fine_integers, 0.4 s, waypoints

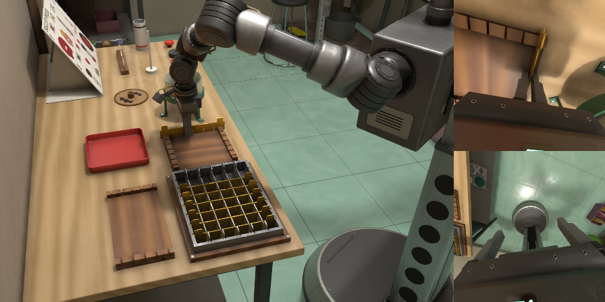R 380 -72 333, 0 0 -100, 0 -100 0, 110. L 570 395 26, 0 0 -100, 86 -52 0, 9. Camera -356 1223 826, 55 -60 -58, -73 -68 0
37992,-7246,33283,31413,3,-7,11000,56955,39479,2608,27336,15412,-22,908

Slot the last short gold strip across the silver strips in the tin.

37984,-7210,33299,31413,-1,-7,11000,56969,39459,3461,27346,15363,-68,27
